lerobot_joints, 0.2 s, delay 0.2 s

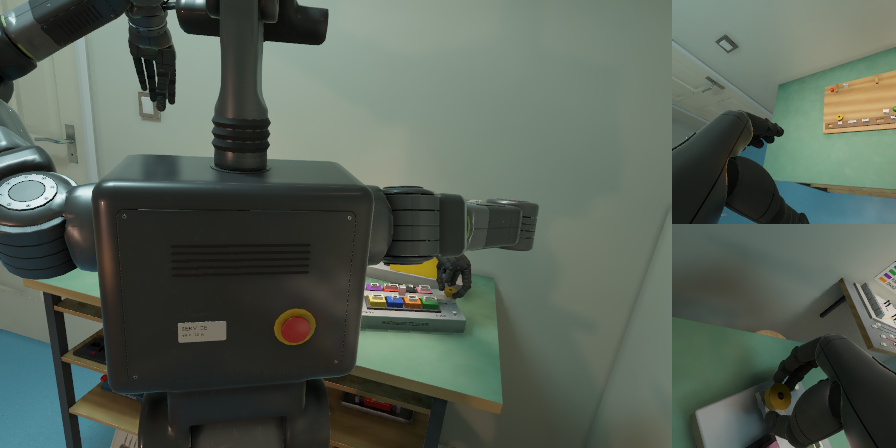R joints 71 64 -81 74 71 -114 160, 383 -541 80, -1 -2 -100, -87 -50 1, 29, tips 15 24 124, 24 68 125, 6 67 125, -10 42 56, -22 42 51. L joints 118 34 -60 106 88 -115 70, 386 123 500, 0 0 -100, -100 0 0, 96, tips 15 12 123, 21 -106 124, 4 -106 125, -13 -107 122, -28 -104 102. Torso joints 312. Base. Camera -529 19 598, 91 -24 -34, -23 -97 9
{"right_j1.pos": 70.9, "right_j2.pos": 63.6, "right_j3.pos": -81.0, "right_j4.pos": 74.5, "right_j5.pos": 70.5, "right_j6.pos": -114.0, "right_j7.pos": 159.7, "right_grip.pos": 30, "right_thumb_x.pos": 14.6, "right_thumb_y.pos": 24.0, "right_thumb_z.pos": 124.4, "right_index_x.pos": 23.6, "right_index_y.pos": 68.4, "right_index_z.pos": 125.1, "right_middle_x.pos": 6.5, "right_middle_y.pos": 67.4, "right_middle_z.pos": 125.4, "right_ring_x.pos": -10.0, "right_ring_y.pos": 42.5, "right_ring_z.pos": 55.9, "right_little_x.pos": -21.7, "right_little_y.pos": 41.6, "right_little_z.pos": 51.0, "left_j1.pos": 117.6, "left_j2.pos": 33.7, "left_j3.pos": -60.2, "left_j4.pos": 106.3, "left_j5.pos": 87.6, "left_j6.pos": -115.2, "left_j7.pos": 69.8, "left_grip.pos": 100, "left_thumb_x.pos": 15.1, "left_thumb_y.pos": 12.0, "left_thumb_z.pos": 123.1, "left_index_x.pos": 21.1, "left_index_y.pos": -105.7, "left_index_z.pos": 124.2, "left_middle_x.pos": 4.0, "left_middle_y.pos": -106.2, "left_middle_z.pos": 125.3, "left_ring_x.pos": -12.5, "left_ring_y.pos": -106.9, "left_ring_z.pos": 121.5, "left_little_x.pos": -28.1, "left_little_y.pos": -104.4, "left_little_z.pos": 102.2, "t1.pos": 312.3, "forward.pos": 0.0, "left.pos": 0.0, "turn_left.pos": 0.0}

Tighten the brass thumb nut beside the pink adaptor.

{"right_j1.pos": 70.8, "right_j2.pos": 67.8, "right_j3.pos": -82.6, "right_j4.pos": 84.5, "right_j5.pos": 63.6, "right_j6.pos": -109.1, "right_j7.pos": 146.9, "right_grip.pos": 32, "right_thumb_x.pos": 15.4, "right_thumb_y.pos": 23.6, "right_thumb_z.pos": 124.4, "right_index_x.pos": 23.6, "right_index_y.pos": 68.7, "right_index_z.pos": 125.1, "right_middle_x.pos": 6.5, "right_middle_y.pos": 69.2, "right_middle_z.pos": 125.4, "right_ring_x.pos": -9.9, "right_ring_y.pos": 40.9, "right_ring_z.pos": 62.0, "right_little_x.pos": -21.3, "right_little_y.pos": 40.1, "right_little_z.pos": 55.5, "left_j1.pos": 117.6, "left_j2.pos": 33.7, "left_j3.pos": -60.1, "left_j4.pos": 106.4, "left_j5.pos": 87.7, "left_j6.pos": -115.2, "left_j7.pos": 69.8, "left_grip.pos": 100, "left_thumb_x.pos": 15.1, "left_thumb_y.pos": 12.0, "left_thumb_z.pos": 123.1, "left_index_x.pos": 21.1, "left_index_y.pos": -105.7, "left_index_z.pos": 124.2, "left_middle_x.pos": 4.0, "left_middle_y.pos": -106.2, "left_middle_z.pos": 125.3, "left_ring_x.pos": -12.5, "left_ring_y.pos": -106.9, "left_ring_z.pos": 121.5, "left_little_x.pos": -28.1, "left_little_y.pos": -104.4, "left_little_z.pos": 102.2, "t1.pos": 312.3, "forward.pos": 0.0, "left.pos": 0.0, "turn_left.pos": 0.0}
